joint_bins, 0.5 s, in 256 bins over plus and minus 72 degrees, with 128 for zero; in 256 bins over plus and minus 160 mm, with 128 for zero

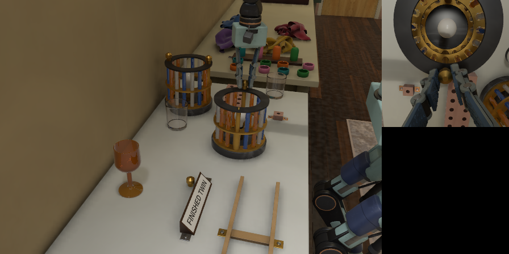R joints -20 22 -22 106 10 54 63, 494 17 199, 0 0 -100, 94 34 0, 22. Torso joints 322. Base. Camera 371 1114 669, 23 -83 -51, -96 -27 0

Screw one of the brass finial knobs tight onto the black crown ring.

118 130 116 127 134 129 189 34 128 128 128 128
